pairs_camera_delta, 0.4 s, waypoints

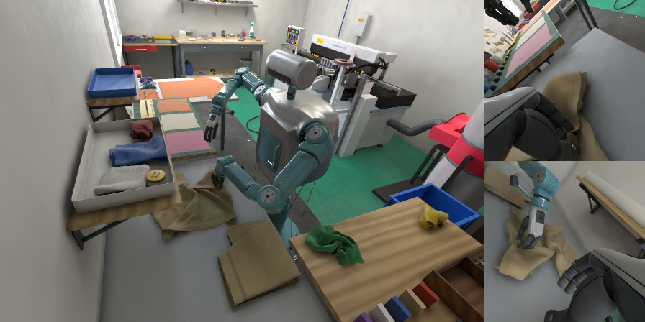R -177 -130 1328, -12 87 48, -37 41 -83, 38, tips 15 20 124, 21 73 125, 4 73 125. L -124 127 1223, -3 84 54, 57 46 -68, 13, tips 15 -31 125, 21 -60 126, 4 -59 126. Base. Camera 860, 7 -80 -59

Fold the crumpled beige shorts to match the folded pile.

R: grip=-1 thumb thumb_x=+0 thumb_y=+0 thumb_z=+0 index index_x=+0 index_y=+0 index_z=+0 middle middle_x=+0 middle_y=+0 middle_z=+0 | L: position x=-2 y=-1 z=+2 rotation rx=+2.1 ry=-0.8 rz=+1.2 grip=-13 thumb thumb_x=+0 thumb_y=-11 thumb_z=-1 index index_x=+0 index_y=+9 index_z=+0 middle middle_x=+0 middle_y=+9 middle_z=+0 | base forward=+0 left=+0 turn_left=+0.0
